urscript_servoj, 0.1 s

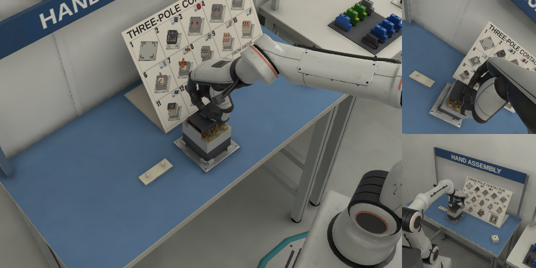R joints 4 -21 125 -24 47 13, 515 -38 131, 2 6 -100, 93 -37 0, 7, tips 24 46 155, 26 84 157, 9 64 89, -15 61 79, -31 59 72. Torso joints 337. Base. Camera 148 713 1115, 28 -55 -79, -89 -45 0
servoj([0.0761, -0.3626, 2.1764, -0.4160, 0.8193, 0.2216])
rq_move(241)
set_thumb([0.024, 0.046, 0.155])
set_index([0.026, 0.084, 0.157])
set_middle([0.009, 0.064, 0.089])
set_ring([-0.015, 0.061, 0.079])
set_little([-0.031, 0.059, 0.072])
set_torso([0.337])
set_base([0.000, 0.000, 0.0000])

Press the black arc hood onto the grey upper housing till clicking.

servoj([0.0816, -0.3605, 2.1935, -0.4044, 0.7936, 0.2251])
rq_move(255)
set_thumb([0.026, 0.057, 0.150])
set_index([0.027, 0.074, 0.151])
set_ring([-0.015, 0.062, 0.079])
set_base([0.000, 0.000, -0.0001])
